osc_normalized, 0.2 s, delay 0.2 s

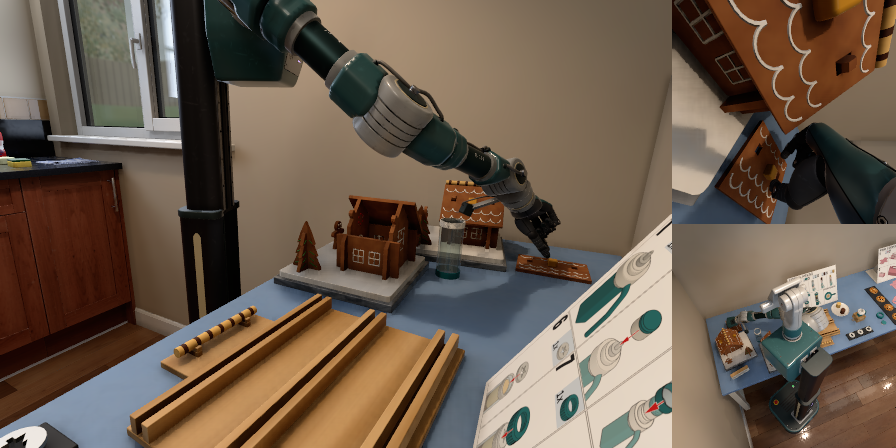R 687 28 46, 53 -21 -82, 37 93 1, 20, tips 15 22 124, 15 71 126, 6 43 74, -10 40 66, -21 39 60. Base. Camera 303 -831 308, -11 96 -25, 99 12 2

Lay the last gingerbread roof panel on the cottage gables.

[0.050, -0.021, -0.074, 0.000, 0.000, 0.000, 0.58, 0.000, 0.000, 0.000, 0.000, 0.000, 0.000, 0.000, 0.000, 0.000, 0.000, 0.000, 0.000, 0.000, 0.000, 0.000, 0.000, 0.000, 0.000]
